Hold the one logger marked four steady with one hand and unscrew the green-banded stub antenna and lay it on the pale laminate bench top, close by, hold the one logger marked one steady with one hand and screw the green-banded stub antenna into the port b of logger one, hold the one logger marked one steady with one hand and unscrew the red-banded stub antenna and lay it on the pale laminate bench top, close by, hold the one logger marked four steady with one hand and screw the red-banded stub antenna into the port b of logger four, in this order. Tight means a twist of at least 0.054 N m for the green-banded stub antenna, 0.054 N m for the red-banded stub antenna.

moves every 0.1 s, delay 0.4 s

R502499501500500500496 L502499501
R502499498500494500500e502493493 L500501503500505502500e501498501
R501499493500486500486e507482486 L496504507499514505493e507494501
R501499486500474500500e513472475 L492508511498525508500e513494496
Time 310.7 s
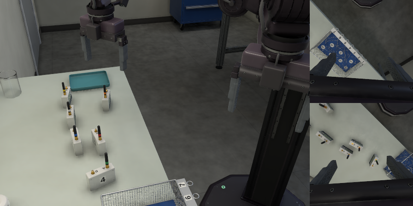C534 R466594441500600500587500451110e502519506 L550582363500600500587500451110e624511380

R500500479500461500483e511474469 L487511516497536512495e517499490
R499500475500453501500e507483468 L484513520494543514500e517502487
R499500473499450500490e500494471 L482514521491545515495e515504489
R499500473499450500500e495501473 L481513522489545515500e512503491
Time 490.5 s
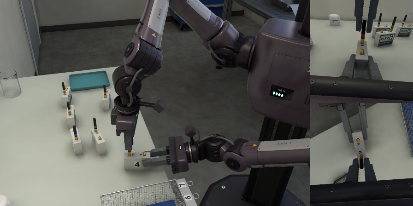C534 R482649417499600500493500400008e506549484 L491661417402521499499500600025e610607372

R502499501500525500500
R502499501500550500500e489513502
R501499500500558500500
R501499501500559500500
R502499500499559500500
R502499500499558500500
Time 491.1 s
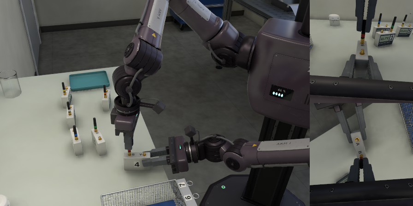C534 R482649417499600500466500406007e504552485 L492661417402521499499500600025e610607372

R502499501500558500500
R501499501500559500500
R501499500499558500500e497505499
R502499500499558500500
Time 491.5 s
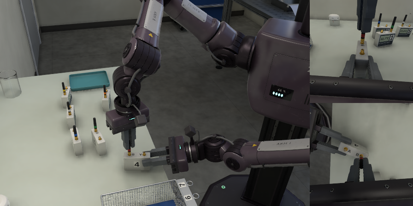C534 R482649417499600500405500468007e501556486 L492661417402521499499500600025e610607372

R502499501500558500500e500499497
R501499501500559500500
R501499500500559501500e500500497
R501499501500559500500
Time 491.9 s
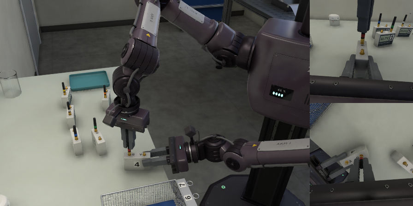C534 R482649417500600500416500554007e499559487 L491661417402521499499500600025e610607372

R502499501500558500500e500500498
R501499501500558501500e501497497
R502499500500558501500
R501499500500559500500e500500497
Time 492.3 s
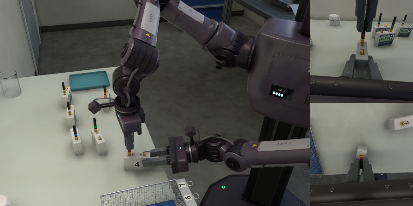C534 R482649417500600500479500598007e499559487 L491661417402521499499500600025e610607372

R501499501500559500500
R501499501500559500500e501498497
R501499501500559500500
R502499501500558501500e500499497
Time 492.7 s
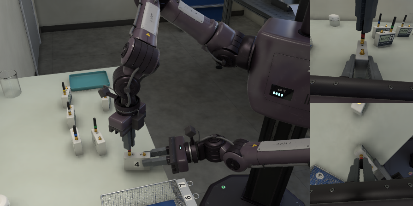C534 R482649417500600500563500578007e499559487 L492661417402521499499500600025e610607372

R502500501500558500500e501499497
R502499501500559500500
R501499500500559500500
R501499500500554500514
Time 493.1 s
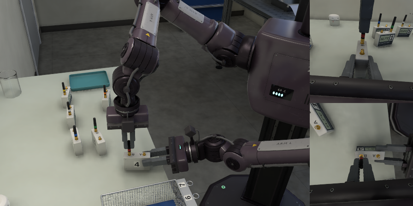C534 R482649417500600500599500488007e499559488 L491661417402521499499500600025e610607372

R501499501500534500511
hold
hold
R502499500500496500500
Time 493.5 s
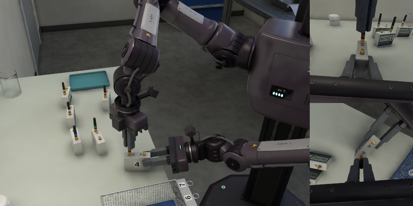C534 R482649417499600500562500421007e498561488 L492661417402521499499500600025e610607372

R502499500500475500500e507487495
R501499500500453500500
R501498501500443500500
R501499501500441500500
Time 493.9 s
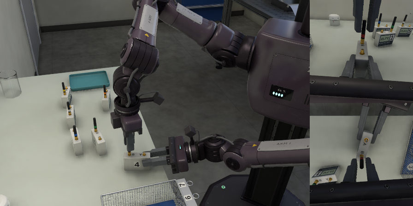C534 R482649417500600500536500407018e497562488 L491661417402521499499500600025e610607372

R501499501500441500500e504494495
R501499500500442501500
R502499500500442500500
R502499501500441500500e506493494
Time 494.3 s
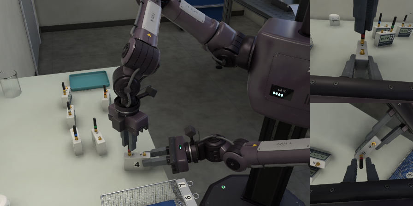C534 R482649417500600500582500443018e500557487 L492661417402521499499500600025e610607372

R501499501500441500500e500500498
R501499501500442500500
R501499500500442501500e499501497
R502498500500441501500e498502498
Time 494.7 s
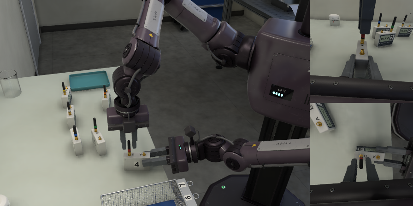C534 R482649417500600500596500528018e503553485 L491661417402521499499500600025e610607372

R501499501500441500500e498502498
R501499501500442500500e501499496
R501499500500442500500e500500496
R501499500500441500500e498502497
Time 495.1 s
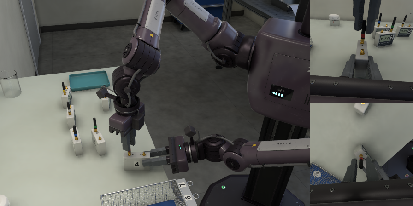C534 R482649417500600500538500593018e504552485 L491661417402521499499500600025e610607372

R501499501500441500500e499501497
R501499501500442500500e499502498
R502499500500442500500
R502499500500441500500e500500497
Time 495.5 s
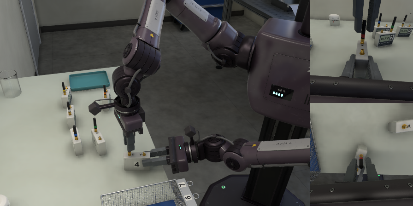C534 R482649417500600500441500581018e503553485 L492661417402521499499500600025e610607372

R502498500500441500500e498502499
R501499501500442500500e497503499
R501499501500442500500e498502498
R501499501500441500500e499501498
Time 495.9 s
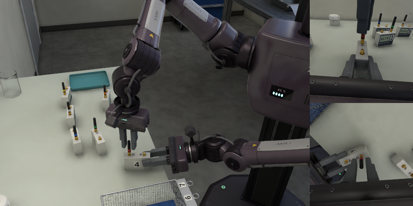C534 R482649417500600500401500516018e504552485 L491661417402521499499500600025e610607372

R501499500500441500500
R501499500500446500482
R502499501500467500500
R502499501500488500500
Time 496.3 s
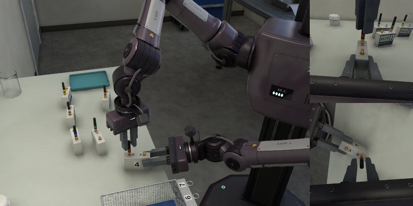C534 R482649417500600500426500433018e503553485 L491661417402521499499500600025e610607372

hold
hold
hold
hold
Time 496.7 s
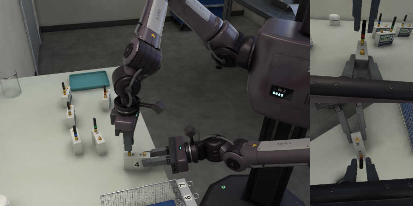C534 R482649417500600500492500400018e506550484 L492661417402521499499500600025e610607372

hold
R501499500500525501500
R501499500500550501500
R501499501500558500500e488515503
R501499501499559500500
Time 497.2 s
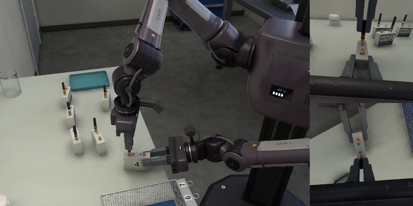C534 R482649417500600500492500400007e506550484 L491661417402521499499500600025e610607372

R501499501499559500500
R501499501500558500500
R502499501500558500500
R502499500500558501500
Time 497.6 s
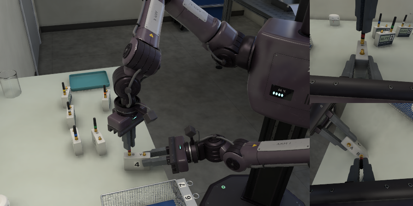C534 R482649417500600500421500438007e502555486 L491661417402521499499500600025e610607372

R502499501500559500500e498503497
R501499501500559500500
R502499501500558500500e501499496
R502499501500559500500
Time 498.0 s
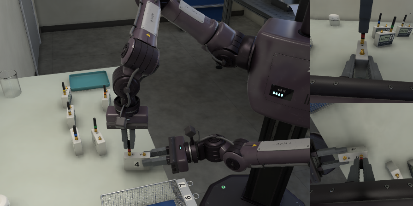C534 R482649417500600500401500512007e500558487 L491661417402521499499500600025e610607372

R502499501500559500500e501498496
R501499501500558500500
R502499500500558500500e500499496
R502499501500559500500
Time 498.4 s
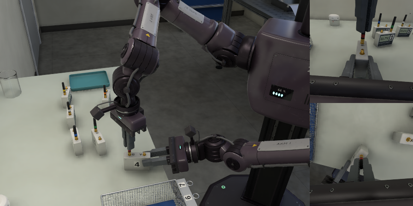C534 R482649417500600500457500590007e499559487 L492661417402521499499500600025e610607372

R502499501500559500500e500500497
R501500501500559500500e501499496
R502499500500558500500
R502499500500558500500e500499497
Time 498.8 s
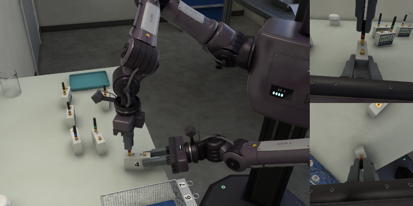C534 R482649417500600500544500590007e499559488 L492661417402521499499500600025e610607372

R501499501500558500500
R501499501500559500500e500499497
R501499501499559500500
R502499500500559500500
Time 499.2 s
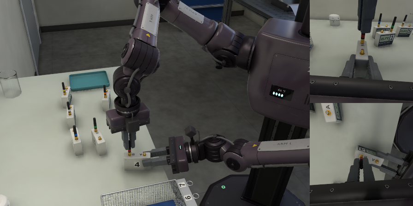C534 R482649417500600500598500522007e499559487 L492661417402521499499500600025e610607372

R501500500500558500500e501499496
R501499500500554500514
R501499501500534500511
hold
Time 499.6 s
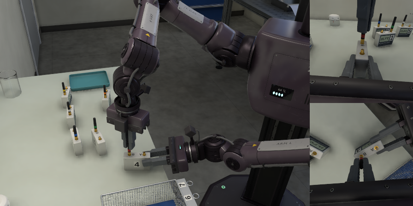C534 R482649417500600500578500437007e498561488 L491661417402521499499500600025e610607372

R501499501500502501500
R502499500500496501500
R502499500500475500500
R501499500500453500500
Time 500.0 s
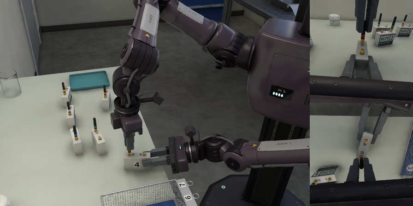C534 R482649417500600500536500407019e498561487 L491661417402521499499500600025e610607372

R501499500500443500500
R502498501500441500500
R502498501500441500500
R501499501500442500500
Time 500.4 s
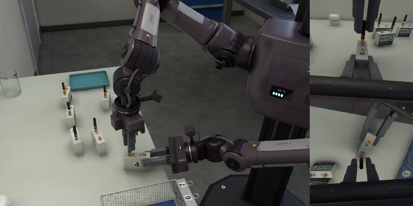C534 R482649417500600500567500426018e499559487 L491661417402521499499500600025e610607372

R501499500500442500500
R501499500500441500500e504494495
R501499500500441501500e500499497
R501499501500442500500e499500497
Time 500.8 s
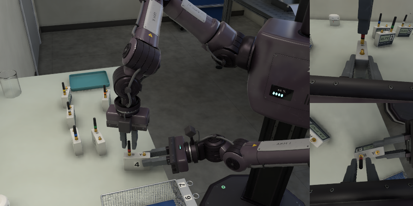C534 R482649417500600500600500495018e502555486 L491661417402521499499500600025e610607372

R501499501500442500500e498502498
R501499500500441500500e500500497
R502499501500441501500e499502497
R501498501500442501500
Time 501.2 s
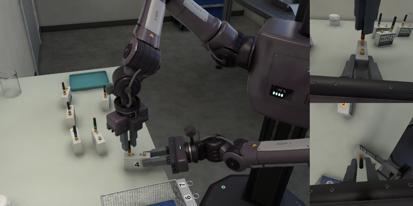C534 R482649417500600500557500582018e504552485 L491661417402521499499500600025e610607372

R501499501500442500500e500500497
R502499500500441500500e498502497
R501500500500441500500e498502497
R501499500500442500500e498502498
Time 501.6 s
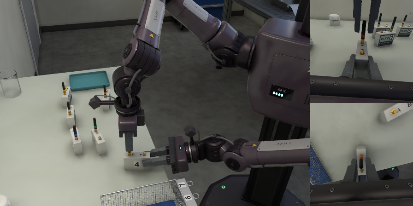C534 R482649417500600500482500598018e503553485 L491661417402521499499500600025e610607372

R501499501500442500500e499501497
R501499501500441500500e500500497
R502498500500441500500e501499497
R502498500500442500500e499502498
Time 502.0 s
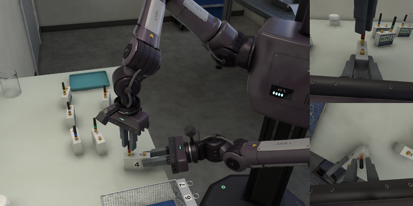C534 R482649417500600500412500547018e504552485 L491661417402521499499500600025e610607372

R501499501500442500500e500500497
R501500501500442500500e499501497
R501499500500441501500e501498496
R501499501500445500482
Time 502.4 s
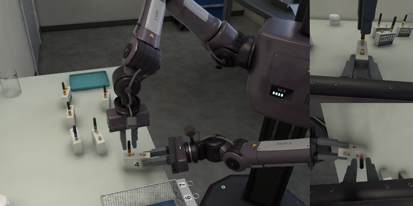C534 R482649417500600500413500451018e504553485 L491661417402521499499500600025e610607372

R502498501500467500500
R502499500500489500500
hold
hold
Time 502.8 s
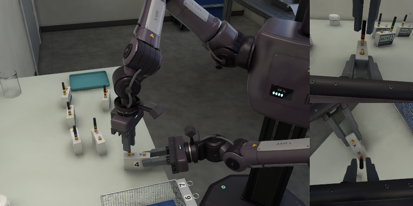C534 R482649417499600500473500404018e504552485 L491661417402521499499500600025e610607372

hold
hold
hold
R501499501500525500500
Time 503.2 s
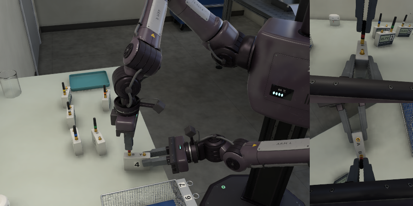C534 R482649417500600500492500400008e505550484 L491661417402521499499500600025e610607372

R501499501500550500500
R501499501500558500500e489514502
R502499501500558500500
R502499500500558500500
R502499500500558500500
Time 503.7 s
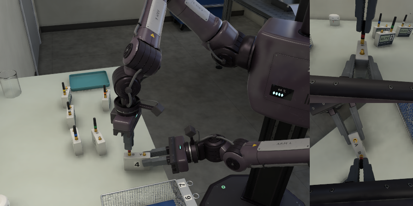C534 R482649417500600500466500406008e505551485 L491661417402521499499500600025e610607372

R501499501500559500500
R501499501500559500500
R501499501500558500500e498504499
R502499500500558500500e501498497
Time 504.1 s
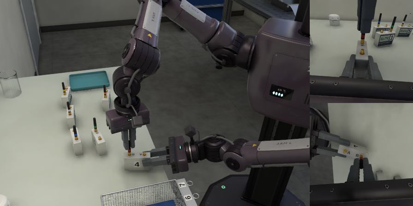C534 R482649417500600500402500478008e500557486 L492661417402521499499500600025e610607372

R502499500500559501500
R502499501500559501500e499501498
R501500501500558500500e501498498
R501499501500558500500
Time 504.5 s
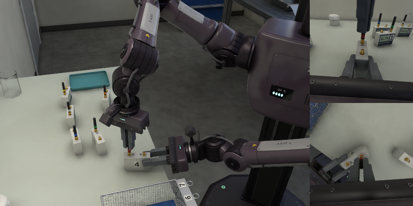C534 R482649417500600500422500563008e499559487 L491661417402521499499500600025e610607372

R502499501500559500500e501499497
R502499501500559500500
R502499500500558500500e500500497
R501499500500558500500
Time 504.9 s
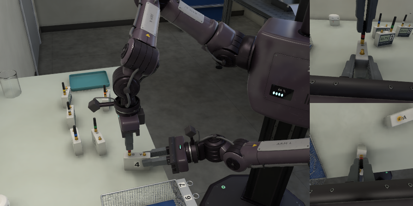C534 R482649417500600500489500599008e499559487 L492661417402521499499500600025e610607372

R501499500500559500500e500500498
R501499501500559500500e501498498
R502499501500558501500
R502499501500559501500e500499497
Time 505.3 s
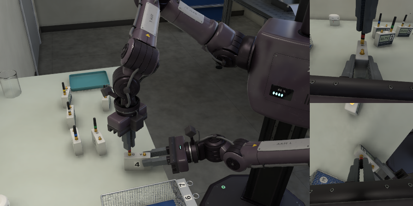C534 R482649417500600500578500562008e499560487 L492661417402521499499500600025e610607372

R501500501500559500500
R501499500500559500500e501498497
R501499500499559500500
R502499501499554500500
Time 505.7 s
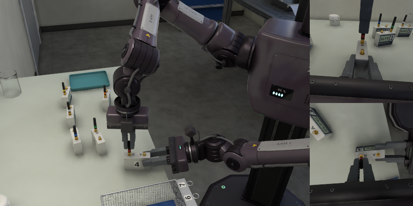C534 R482649417499600500599501488008e499560487 L492661417402521499499500600025e610607372

R502499501500534500500
hold
R501499500500502500500
hold
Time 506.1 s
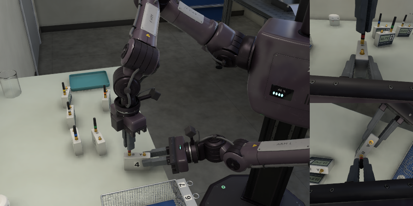C534 R482649417499600500553500415008e499560487 L492661417402521499499500600025e610607372

R501499501500500500523
hold
hold
hold
hold
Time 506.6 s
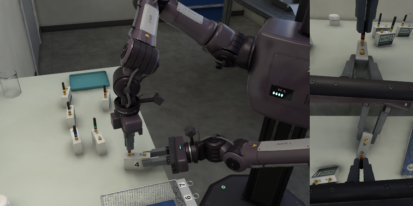C534 R482649417500600500536500407008e498561488 L491661417402521499499500600025e610607372

R501499500
hold
hold
R502499501500499500510
R502499501500490500500
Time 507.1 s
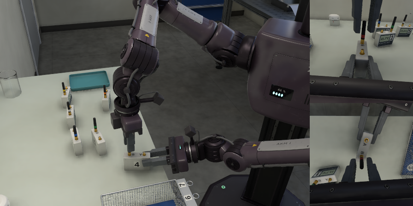C534 R482649417500600500536500407031e498561488 L491661417402521499499500600025e610607372

R501499500500477501500
R501499500500462501500
R502499501500451500500
R502499501500446500500
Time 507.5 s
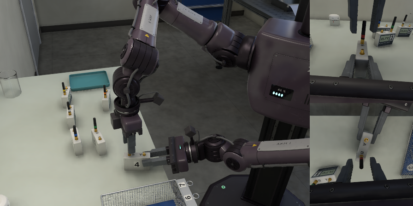C534 R482649417500600500538500408041e498561488 L491661417402521499499500600025e610607372

R501499500500443500500
R501499500500443500500e509487492
R501499500500443500500
R501499501500443500500e504494495
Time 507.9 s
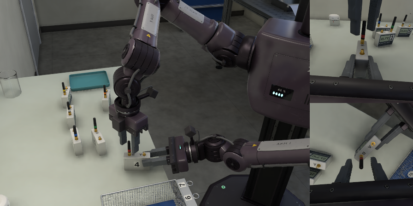C534 R482649417499600500579500439041e499558487 L491661417402521499499500600025e610607372

R501499501500444500500e501498496
R501499501500444501500e499501497
R502499501500443501500e500500497
R503500501500444500500e498502497
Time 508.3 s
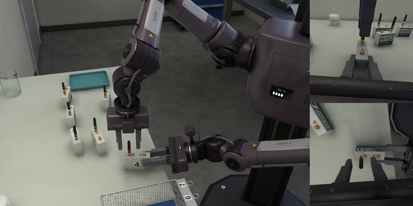C534 R482649416500600500598500521041e503553485 L491661417402521499499500600025e610607372

R505504500500450500500
R510515500500469500500
R515524501500488500500
R511526501
